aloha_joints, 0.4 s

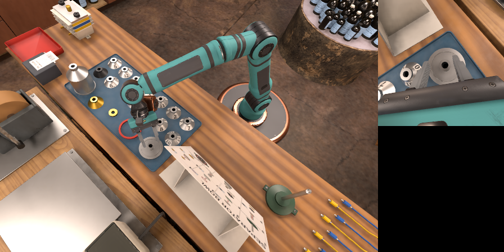R joints 8 20 83 40 81 80, 864 37 71, 6 64 -77, 99 -10 -1, 50. Base. Camera 961 377 874, -31 -35 -88, -84 53 8
[0.132, 0.355, 1.451, 0.705, 1.413, 1.396, 0.46, 0.000, 0.000, 0.000]

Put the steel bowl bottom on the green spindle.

[0.134, 0.357, 1.465, 0.714, 1.392, 1.390, 0.46, 0.000, 0.000, 0.000]
